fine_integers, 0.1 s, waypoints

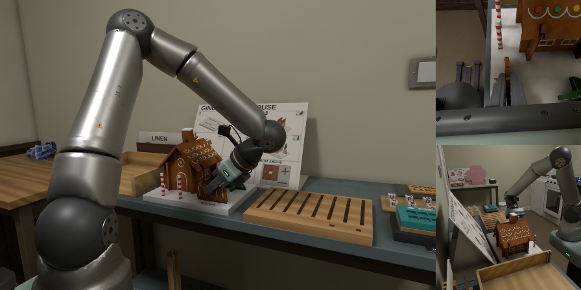R 402 -30 54, 3 75 -66, 100 2 7, 6. Base. Camera -212 -390 299, 87 47 -18, 47 -88 -4
40205,-3018,5402,-16970,-17816,-8325,619,0,0,0

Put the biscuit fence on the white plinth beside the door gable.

40113,-2761,5278,-16961,-17736,-8312,385,-2,-59,0
